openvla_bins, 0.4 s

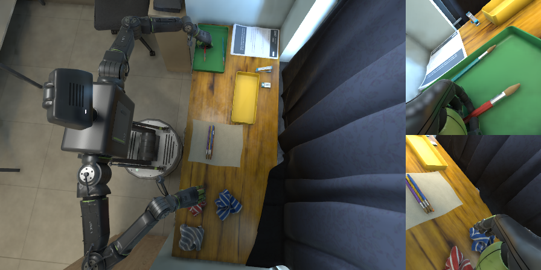R -60 263 937, 0 20 98, 96 -27 6, 96, tips 15 -12 123, 21 106 124, 4 106 125, -13 107 122, -28 104 102. L 16 -559 1308, 1 20 98, -100 -2 1, 1, tips 18 -34 106, 19 -57 107, 6 -45 64, -10 -42 57, -22 -41 52. Base. Camera 1922, 0 -20 -98

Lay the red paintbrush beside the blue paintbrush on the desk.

128 128 128 128 128 128 255 128 128 128 128 128 128 128 128 128 128 128 128 128 128 128 128 125 115 128 128 128 0 128 128 128 128 128 128 128 128 128 128 128 128 128 128 128 128 128 128
